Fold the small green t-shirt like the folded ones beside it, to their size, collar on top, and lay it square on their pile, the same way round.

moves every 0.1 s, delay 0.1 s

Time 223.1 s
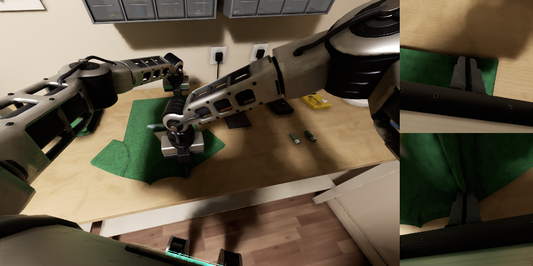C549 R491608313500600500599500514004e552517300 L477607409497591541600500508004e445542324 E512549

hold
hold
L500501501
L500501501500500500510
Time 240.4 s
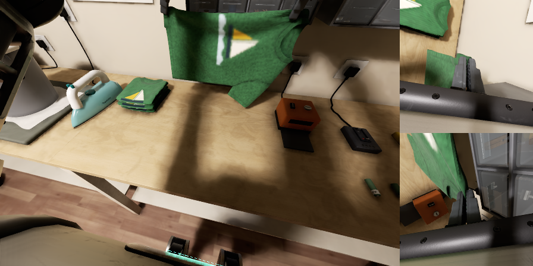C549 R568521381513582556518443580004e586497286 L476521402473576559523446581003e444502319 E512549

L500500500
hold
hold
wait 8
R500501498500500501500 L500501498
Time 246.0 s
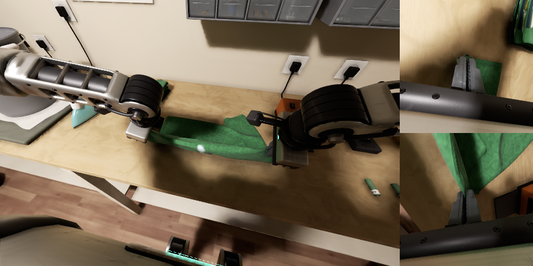C549 R551588308507595531522468592004e614515272 L459588329467586539527469591003e406527312 E512549

R496516484498500501500 L496516484498500500500
R496516484498500501500 L496516484498500501500
R497516484498500500500 L497516484498500501500
R497515485498500500500e497506505 L497515485498500500500
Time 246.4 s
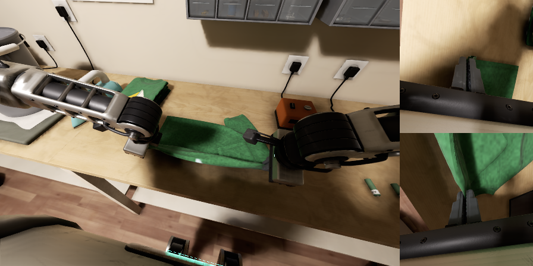C549 R550595301506596528523471593004e613519274 L457595322466587537527471592003e406531311 E512549

R497513486498499501500 L497513486
R497512488 L497512488499500500500
R498511490498500500500 L497510490499500501500
R498509491 L498509492
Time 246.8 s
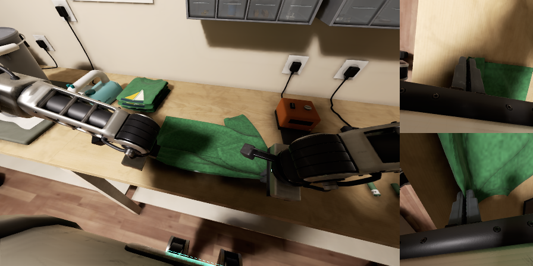C549 R549600296505596527522473594004e613521275 L456599317466587536527472592003e406533311 E512549

R498507492 L498508493499500500500
R499505494 L499506494499500500500
R499504496 L499504495
R500503498499500500500
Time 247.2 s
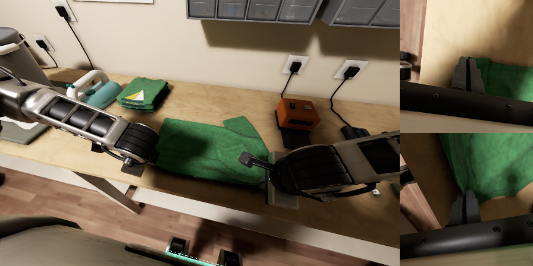C549 R548603293506596526522474594004e612524276 L455603314466587535527474593003e406536311 E512549

R500501499
L500500500
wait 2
R500501499498500501510 L500501499497500501510
R501502498497500501522 L500501497495499501522
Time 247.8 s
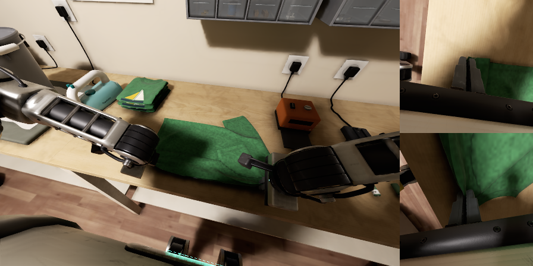C549 R548603293506597525522474594004e612524276 L455603314466587535527474593003e406536311 E512549

R500502497496500501500 L500500496495499501500
R499501496495500501510 L499500496496500501510
R499499496495500501500 L499499496496500501500
R499497496496500501504 L499497496496500501504
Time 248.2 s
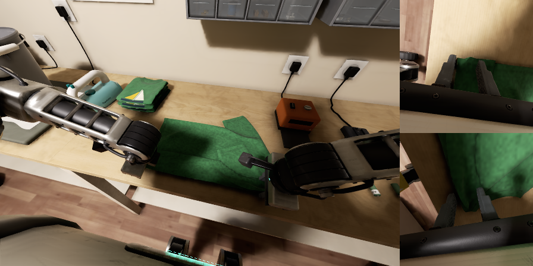C549 R548604291504598519523480595036e613524275 L455603312464589529527481594035e406536312 E512549

R499494497497500501500 L499494496496500501500
R500491497497500501500 L499491497497500501500
R500487499 L500487499498500501500
R500484501498500500500 L500484501498500501500e500487501
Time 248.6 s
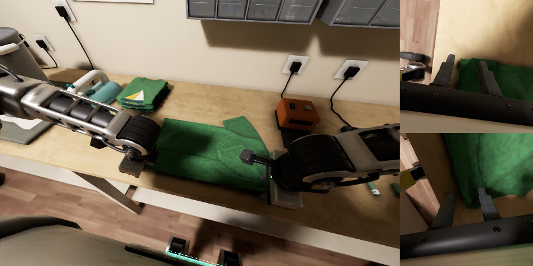C549 R548601290503599514523486596040e614523274 L455601311463590524527486595039e406534311 E512549

R501481503497500500500e500485496 L501481504498500500500
R502479506 L502479506498500500500e499482499
R502479510498500501500 L502479510497500501500e501480500
R503481513498500501500 L503481513e501482500
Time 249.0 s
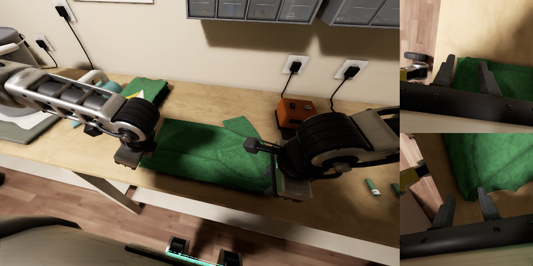C549 R548593291502599511523489597040e614517272 L455592312462590521527489596039e406528311 E512549

R503485514 L503485515
R503490513499500500500 L503490513
R502495508 L502495508
hold
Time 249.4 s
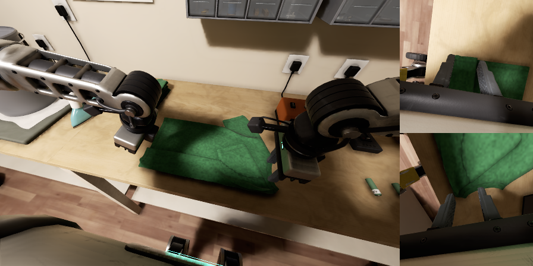C549 R549586297501600509523491597040e615514270 L456585318462590519528491596039e406522311 E512549

hold
hold
R500500505500500500490 L501500503499500499487
R500500510 L502500507
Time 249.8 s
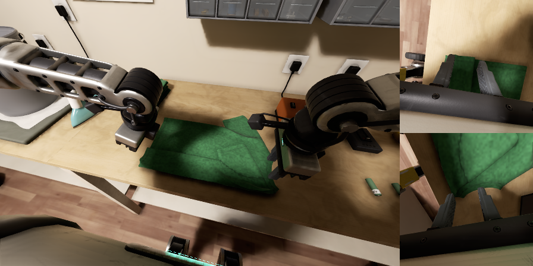C549 R549585298501600508523492597039e615514270 L456585319462590519528491596039e407522311 E512549

R500501516 L502501511499499498500
R499502520 L503502514499500497500
R499503525499500500500 L505503517499500497500
R500503530e490500512 L506503520498500496500
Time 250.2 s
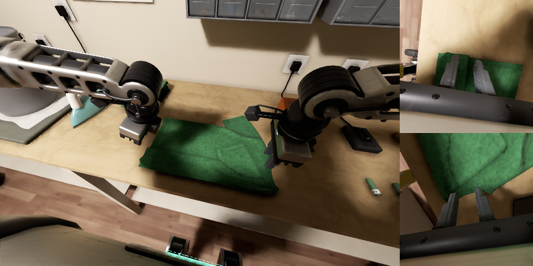C549 R549586305501600508523492597030e613514272 L458585324465592517527492596026e406522311 E512549

R500504534e487500514 L506504523498500496500
R499505536499500500500 L506505524498499495500
R499505536 L507506524498499495500
R500505536 L507506524498500495500
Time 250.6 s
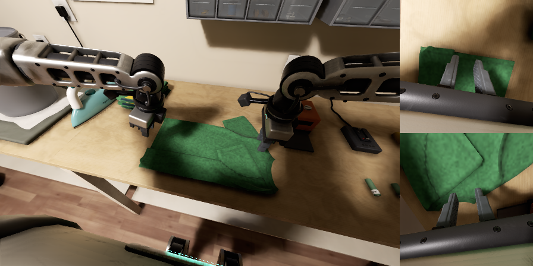C549 R549588320501600506523494597030e608516279 L461588334471595514525494597026e407524312 E512549

R500506535500500500500 L507506523498500494500
R499506534499499500500 L506507522498499494500
R499507532 L506508522498499495500
R500508531499500500500 L506507521498500495500
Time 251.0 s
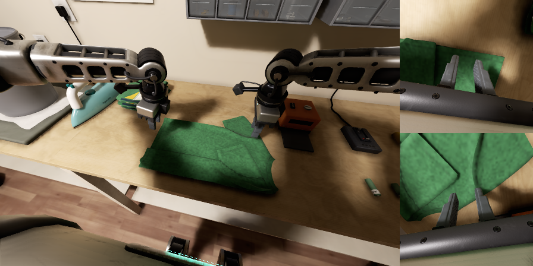C549 R549591336501600504522495597030e601519285 L464591344478597510524496597026e408526313 E512549

R500508530 L506507520498500495500
R499507528 L505508519498500495500
R499507527500500501500 L505509518498500495500
R500508525499500501500 L505509517498499494500
